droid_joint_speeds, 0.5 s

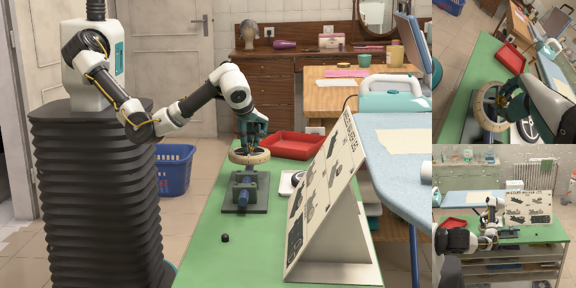R joints 46 22 86 58 -109 -54, 559 -273 106, 0 0 -100, 34 94 0, 23, tips 15 27 124, 24 65 125, 6 65 125, -10 43 56, -22 42 51. Torso joints 281. Base. Camera 727 -1840 588, -16 94 -29, 99 15 -4

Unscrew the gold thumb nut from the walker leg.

[-0.43, -0.29, 0.70, -1.28, 0.42, 1.66, 0.58, 0.002, -0.017, 0.001, 0.001, 0.020, 0.001, 0.000, 0.017, 0.000, 0.001, -0.003, 0.012, 0.001, -0.004, 0.014, 0.000, 0.000, 0.000, 0.000]
